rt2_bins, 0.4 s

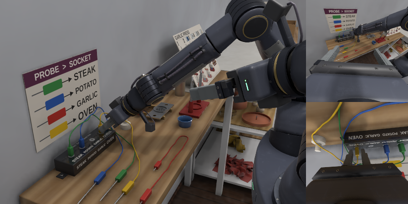R 643 -1 68, 72 -7 -69, 11 99 1, 25. L 268 246 341, 69 -59 -41, -61 -78 8, 110. Base. Camera 229 741 512, 30 -87 -39, -95 -32 0

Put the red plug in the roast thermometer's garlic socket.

0 88 133 148 197 134 109 198 127 128 128 128 128 128 0 128 128 128
